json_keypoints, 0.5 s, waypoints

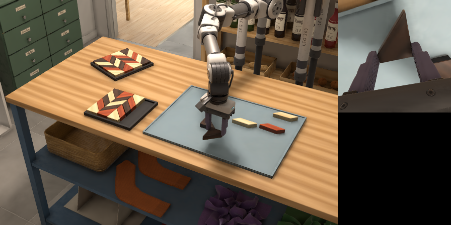R 897 85 75, 0 0 -100, -4 -100 0, 48. Base. Camera 2051 609 1009, -70 -43 -56, -51 86 -2
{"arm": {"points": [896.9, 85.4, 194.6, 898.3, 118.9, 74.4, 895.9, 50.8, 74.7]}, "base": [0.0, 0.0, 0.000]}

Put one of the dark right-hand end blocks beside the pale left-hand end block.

{"arm": {"points": [841.8, -108.1, 199.4, 842.1, -85.1, 78.1, 841.4, -143.2, 81.0]}}
